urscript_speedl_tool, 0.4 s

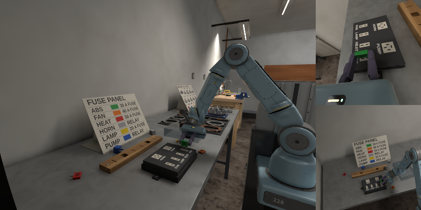R 109 253 624, -47 40 -78, -86 0 52, 27. Base. Camera 323, 0 16 99, 100 -2 0

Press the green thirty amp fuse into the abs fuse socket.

speedl(in_tool([-0.019, 0.000, 0.009, 0.00, 0.00, 0.00]), a=5)
rq_move(255)
set_base([0.000, 0.000, 0.000])
